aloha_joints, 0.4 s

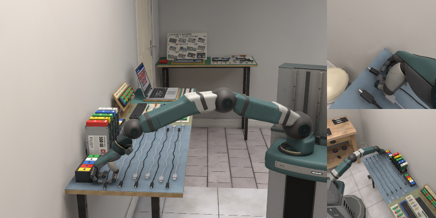R joints 48 61 48 33 15, 601 -565 0, 13 8 -99, 50 -86 0, 4, tips 17 33 106, 18 61 108, 7 44 73. Torso joints 494. Base. Camera 1588 312 681, -81 -50 -29, -52 85 -2
[0.837, 1.072, 0.842, 0.571, 0.259, 0.04, 0.017, 0.033, 0.106, 0.018, 0.061, 0.108, 0.007, 0.044, 0.073, 0.494, 0.000, 0.000, 0.000]

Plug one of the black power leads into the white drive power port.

[0.837, 1.080, 0.844, 0.559, 0.259, 0.06, 0.018, 0.032, 0.107, 0.018, 0.061, 0.108, 0.007, 0.044, 0.074, 0.494, 0.000, 0.000, 0.000]
